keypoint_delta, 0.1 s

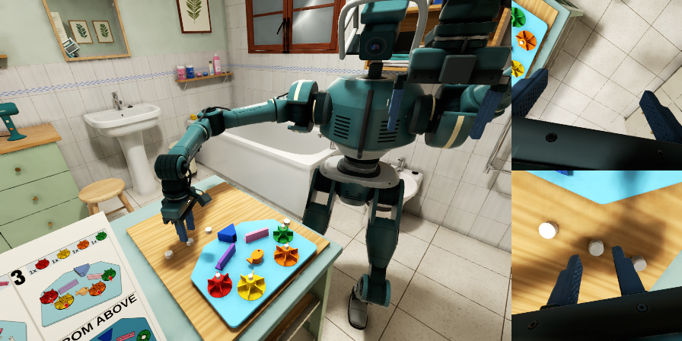R -217 469 513, 0 100 0, -18 0 -98, 37. L 295 144 395, 0 100 0, 90 0 -43, 110. Base. Camera 527, -2 48 88, 100 5 0

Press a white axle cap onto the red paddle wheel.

R501505500499500500499500500 L500500500
